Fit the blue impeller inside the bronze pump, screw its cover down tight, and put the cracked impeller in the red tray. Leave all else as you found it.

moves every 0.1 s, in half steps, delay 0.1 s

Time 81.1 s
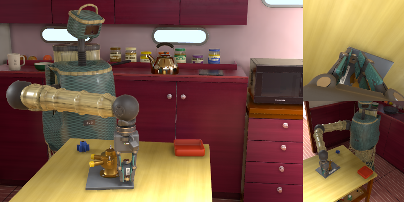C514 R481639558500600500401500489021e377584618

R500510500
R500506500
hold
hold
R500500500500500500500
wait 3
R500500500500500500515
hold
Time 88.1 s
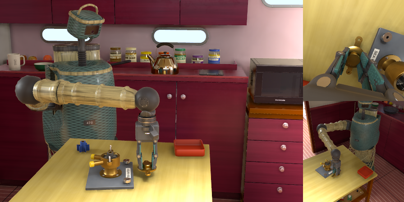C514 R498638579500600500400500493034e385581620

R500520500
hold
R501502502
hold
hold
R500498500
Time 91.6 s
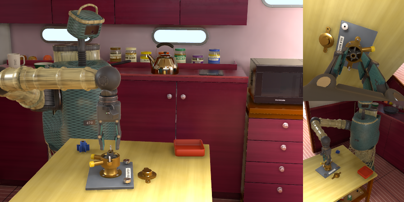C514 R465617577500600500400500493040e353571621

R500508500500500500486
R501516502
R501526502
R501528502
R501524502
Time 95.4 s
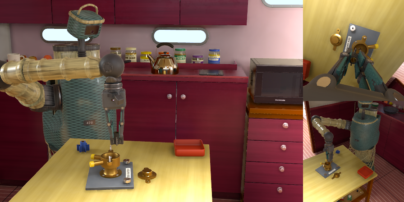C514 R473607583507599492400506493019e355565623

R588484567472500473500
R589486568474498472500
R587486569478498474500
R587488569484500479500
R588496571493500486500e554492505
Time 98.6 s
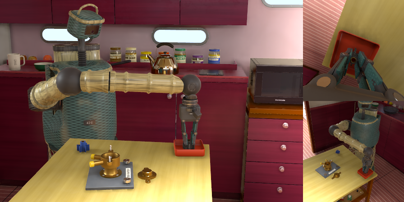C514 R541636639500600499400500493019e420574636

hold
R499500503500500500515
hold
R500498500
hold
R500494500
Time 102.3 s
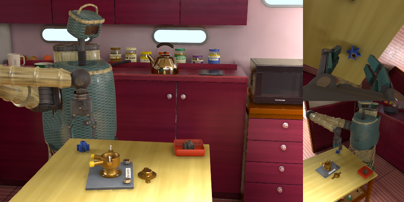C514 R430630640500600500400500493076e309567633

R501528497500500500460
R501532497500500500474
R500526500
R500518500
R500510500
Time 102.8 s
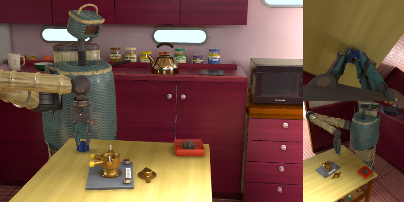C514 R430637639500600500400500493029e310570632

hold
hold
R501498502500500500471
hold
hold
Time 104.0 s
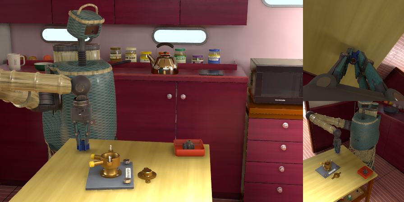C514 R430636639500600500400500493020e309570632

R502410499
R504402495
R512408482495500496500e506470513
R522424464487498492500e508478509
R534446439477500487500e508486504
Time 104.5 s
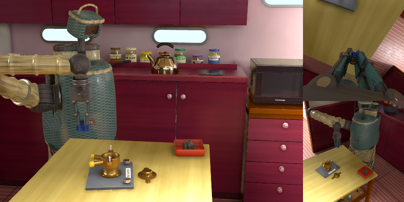C514 R431613638501600498400501493020e309561636

R546462421468500481500
R553476410462500475500
R553484407462500475500
R555490406473500482500
R556494407
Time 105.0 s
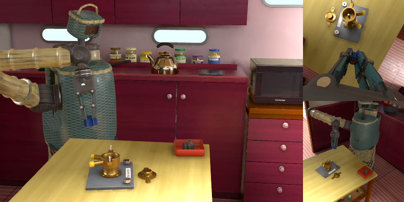C514 R442603617518594472402516490020e312559636

R554504409504500502500
R553510410514500510500e580512466
R553516410524500518500
R551520411532500522500
R548524420534500523500
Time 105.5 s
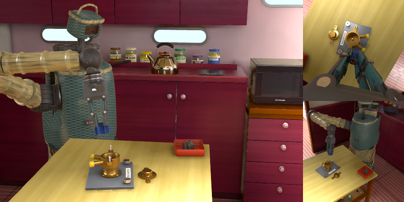C514 R457604593514597478401513491020e331561629

R539526433530500521500
R526532456518500512500
R515534476
R503530491498500501500
R502526499
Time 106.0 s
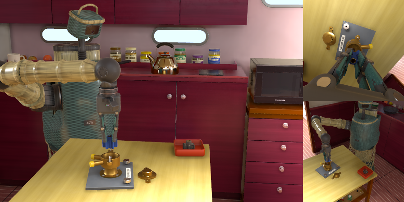C514 R465610578500600500400500492020e354566623

R501518502
hold
hold
hold
hold
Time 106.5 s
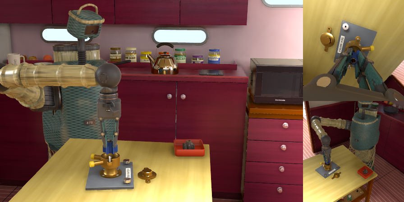C514 R466615577500600500400500492020e354567622

R499502498
R499506498
R499510498
R500510500
R500510500
R500510500
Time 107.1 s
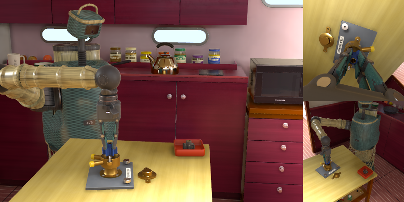C514 R465617577500600500400500492020e353568622

R501512502
R501514502
R501516502
R498520501
R498524501
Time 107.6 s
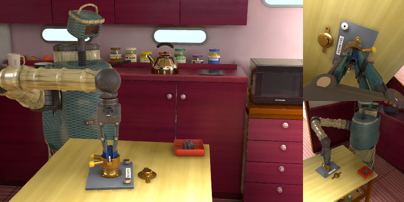C514 R466620577500600499400500492020e353569621

R500526500
R500526500
R500524500
R500518500
hold
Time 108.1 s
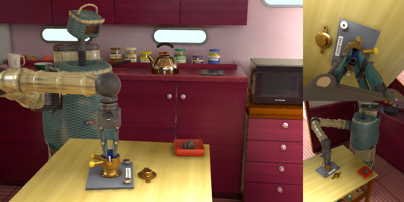C514 R465624577500600499400500492020e353571621

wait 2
R500512500
R500514500
R500516500
R500516500
hold
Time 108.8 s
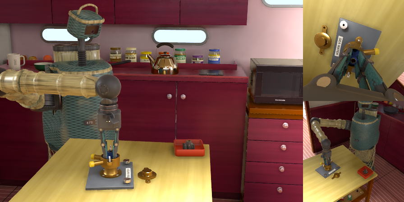C514 R466625577500600499400500492020e353572621

hold
R500514500
R500516500
R500520500
hold
R500522500
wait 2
R500516500
R500510500
R500506500
R500500500
hold
R500500500500500500514
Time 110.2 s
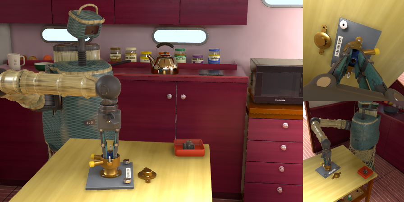C514 R466625577500600500400500492020e353572621

hold
hold
hold
R500498500
R500490500
R501480502
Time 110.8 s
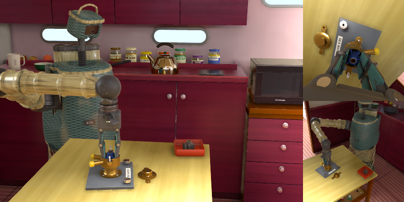C514 R465625577500600500400500492034e353572621

R506468501
R514464503500500500530
R538470503
R565478504
R588490506
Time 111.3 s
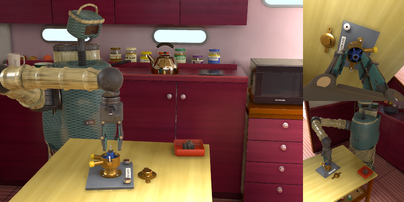C514 R467618577500600500400500492039e357569622

R597498508
R591506507
R584518507
R564538506
R543558503
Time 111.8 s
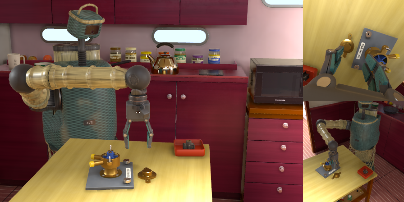C514 R492618579500600500400500492064e381570623

R521570498
R507572500
R500554500
R498534501
R500514500
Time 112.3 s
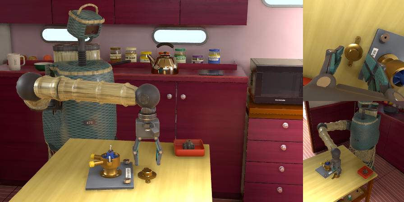C514 R499633579500600500400500492064e385577621

hold
hold
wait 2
R500508500500500500479
R500516500
R500526500
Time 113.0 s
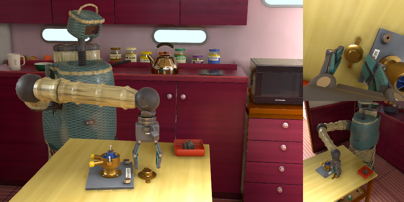C514 R498637579500600500400500492061e385578621

R500528500
R500524500
R500518500
hold
hold
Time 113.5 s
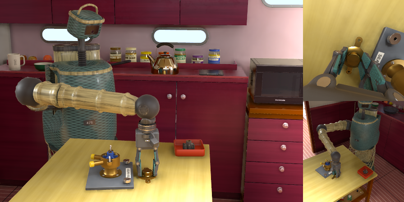C514 R498643579500600500400500492043e385581620

R500500500500500500485
hold
hold
hold
hold
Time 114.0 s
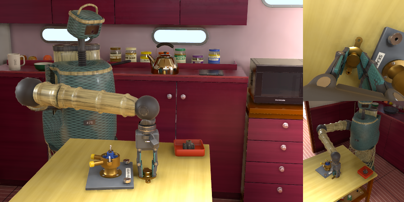C514 R498644579500600500400500492034e385582620

hold
R501488502
R501474502
R499450503
R498428501
R500410500
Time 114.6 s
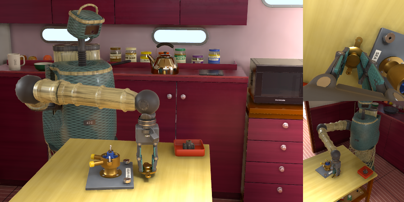C514 R498638579500600500400500492034e385579621

R500402500
R488412501
R471430500
R446456498
R426476497
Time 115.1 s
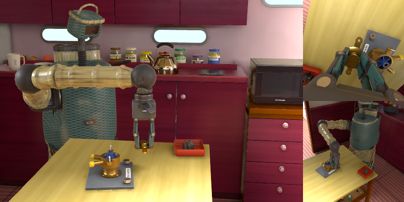C514 R494615579500600500400500492034e384569624

R407490494
R401498496
R408502496
R423504496501498502500
R448510498
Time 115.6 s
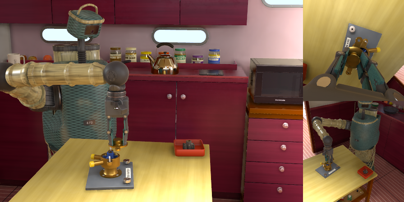C514 R470614578501600499400501492034e360567622

R473514499
hold
R498500501
hold
R500498500
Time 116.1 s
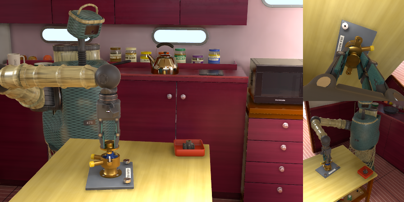C514 R465616577500600500400500492034e353568622

hold
hold
hold
R503500501
R504504499500502500500
R504508499
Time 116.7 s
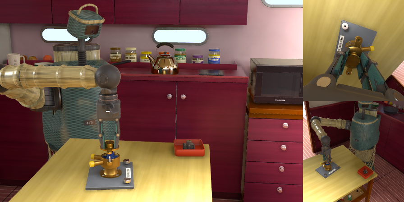C514 R465616577500600500400500492034e353568622

R502510499
R500512500
R498516501
R501518502
R501516502
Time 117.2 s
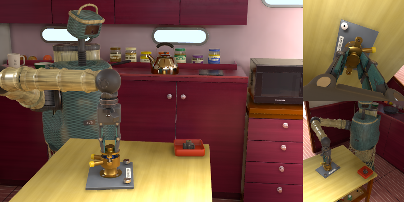C514 R465620577500600500400500493034e353570621

R501514502
R498510501
hold
R500500500
hold
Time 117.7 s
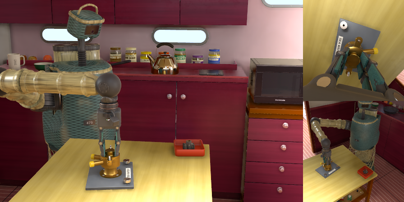C514 R466623577500600500400500492034e353571621

hold
hold
R501498502500500500512
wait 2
R500500500
R500496500
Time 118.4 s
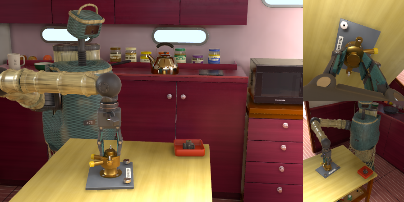C514 R466623577500600500400500492046e353571621

R500486500
R502472506500496500500
R506464513500488500500
R518468531500478500497
R534478554500466500500
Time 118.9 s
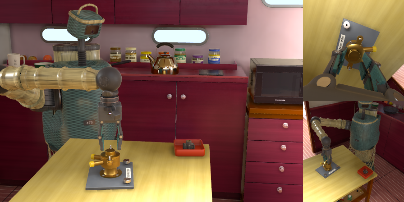C514 R466618578500600500401500489046e354569621

R543490572500460500500
R545502578500460500500
R538522568500460500500
R528546549500462500500
R518564527500464500500
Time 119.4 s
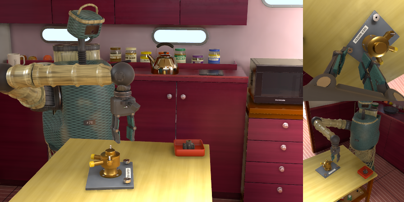C514 R477619597500600499412500452043e358568622

R507574510500466500500
R502566503500472500500
R500548500502482499500
R500524500502490499500
R498510501500496500500
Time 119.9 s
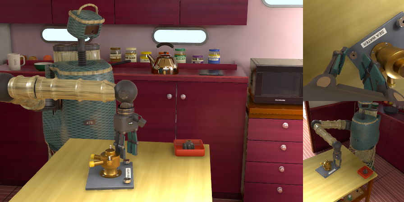C514 R478634599500600500427500432043e359577619

hold
R500498500
hold
hold
hold
R502506499500500500488
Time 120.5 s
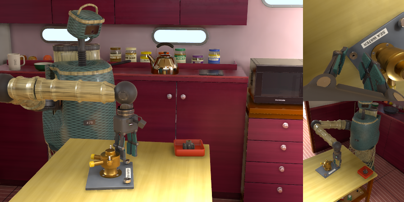C514 R478635599500600500427500431043e359577618

R503514498
R503520498
R503520498
R502518499
R500514500
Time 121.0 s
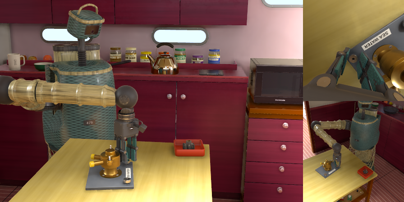C514 R479639598500600500427500431031e359579618

R501508502
hold
hold
R500500500500500500484
hold
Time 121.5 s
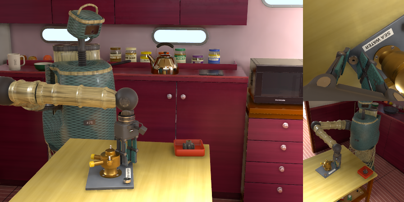C514 R479641598500600500427500431031e360580618

hold
hold
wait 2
R500488500500500500490
R500474500500498500500
R501450502500492500500
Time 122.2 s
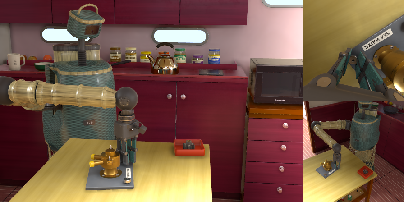C514 R479639598500600500427500431023e359580618

R501430502500484500500
R498412501500480500500
R497406499500478500500
R487418492500478500500
R473442482501478502500
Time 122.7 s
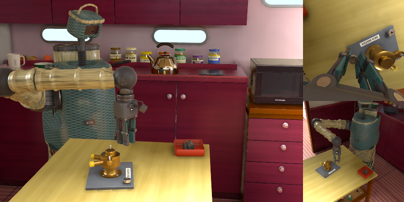C514 R478619598501600500440500420023e360572620

R456468467500478500500
R447488461500480500500
R456502469498486501500
R473506482498492501500
R490504492
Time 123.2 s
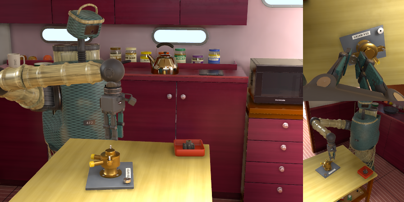C514 R468613591501600500453500412023e352571621

hold
hold
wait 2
R497506502500496500500
R491512504
R491516504500496500500
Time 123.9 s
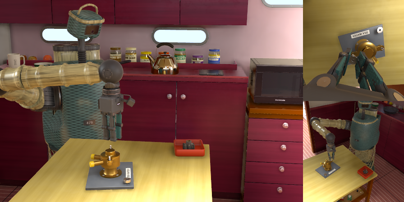C514 R466614590500600499455499410023e350572621

R492516503500496500500
R497514502
R498512501
R500512500
R500514500
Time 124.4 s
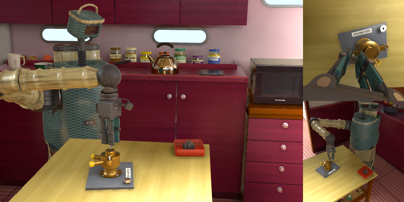C514 R465618590500600499458499409023e348574620

R500514500
R502518499
R502520499
hold
hold
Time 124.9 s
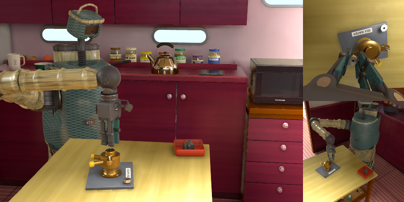C514 R464619590500600499458499409023e348574620

hold
hold
hold
R500504500500500500500
R500502500500500500510
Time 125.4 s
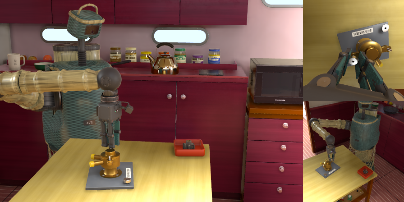C514 R465621590500600500458500409023e348575620

R500500500500500500506
R500500500
hold
hold
hold
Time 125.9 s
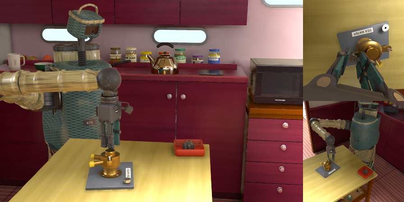C514 R465621590500600500458500409029e348575620

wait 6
R500500500500500500486
hold
hold
hold
hold
R501500497500500500493
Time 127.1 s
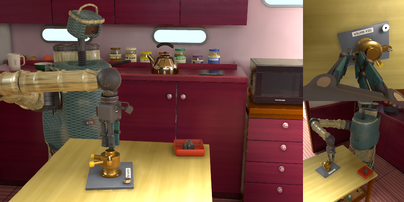C514 R465621591500600500458500409021e348575620

R501500497500500500504
hold
hold
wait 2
R501500497500530500492
R501502497500564500500e499492503
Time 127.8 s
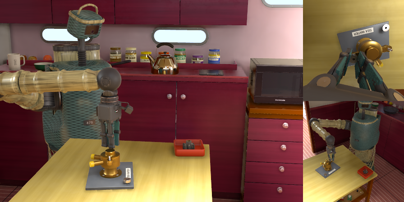C514 R465621591500600500458500409021e348575620

R501502497500586500500
R501502497500598500500
R501502497498604501500
R501500497498606501500
R501500497499606498500
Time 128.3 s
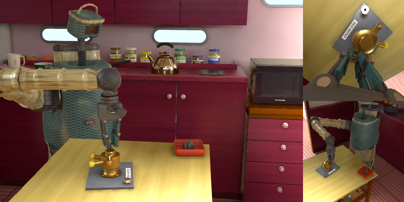C514 R465621591500600500407500464021e348570621

R501500497499606498500
R501500497500606500500
R501500497500608500500
R501500497498610501500
R501500497498610501500
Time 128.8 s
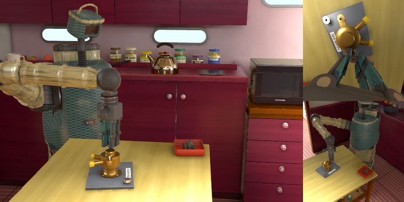C514 R465621591500600500418500557021e349563625

R501500497500610500500
R501500497500610500500
R501500497500610500500
R501500497500610500500e508468519
R501500497500612500500
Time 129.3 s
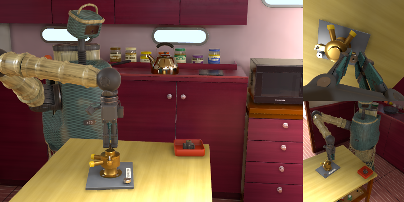C514 R465621591500600500505500600021e350554629

R501500497500612500500
R501500497498610501500
R501498497498610501500
R501498497500612500500
R501498497500614500500
